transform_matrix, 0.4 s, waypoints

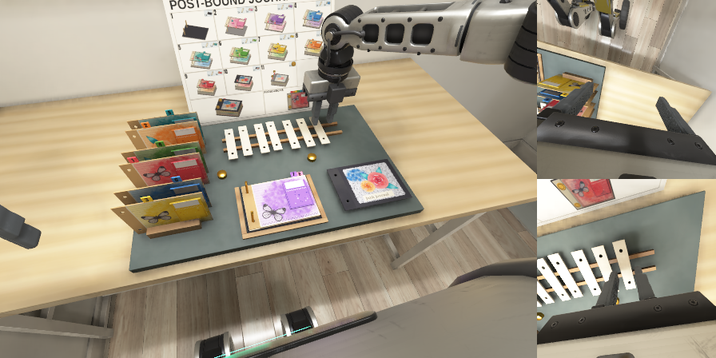R 537 -278 846, 0 0 -100, -6 -100 0, 28. L 280 270 1000, 0 0 -100, 0 100 0, 110. Base. Head -15 54. Camera 110 -19 1251, 56 -15 -81, -26 -96 0
right matrix: 0.998 -0.059 -0.001 0.537 -0.059 -0.998 0.000 -0.278 -0.001 0.000 -1.000 0.846; gripper: 0.028
left matrix: -1.000 0.002 0.001 0.280 0.002 1.000 0.001 0.270 -0.001 0.001 -1.000 1.000; gripper: 0.110
base: 0.000 0.000 0.000
head: -0.268 0.947

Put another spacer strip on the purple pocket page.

right matrix: 0.998 -0.058 -0.001 0.537 -0.058 -0.998 0.003 -0.276 -0.002 -0.002 -1.000 0.817
head: -0.265 0.947
